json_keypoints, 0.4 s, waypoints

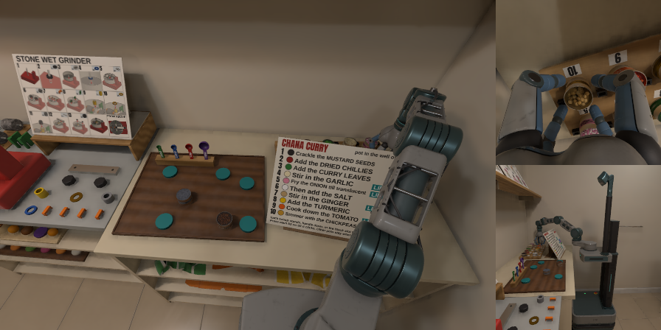R 670 -300 925, 0 1 -100, 83 55 1, 68, tips 0 -44 157, 44 0 157, 0 44 158, -43 0 158. Base. Head 5 48. Camera 19 170 1565, 67 6 -74, 9 -100 0
{"arm": {"points": [669.8, -301.5, 1045.3, 633.5, -324.7, 924.9, 707.0, -276.1, 925.6], "thumb": [0.0, -43.5, 157.3], "index": [43.8, 0.0, 157.1], "middle": [0.0, 43.6, 157.7], "ring": [-43.4, 0.0, 157.8]}, "base": [0.0, 0.0, 0.000], "head": [0.089, 0.837]}

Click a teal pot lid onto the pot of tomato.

{"arm": {"points": [671.3, -244.6, 1079.8, 636.2, -268.4, 959.3, 708.5, -218.9, 960.3], "index": [43.9, 0.0, 157.0], "middle": [0.0, 43.2, 157.6], "ring": [-43.5, 0.0, 157.7]}, "head": [0.087, 0.836]}
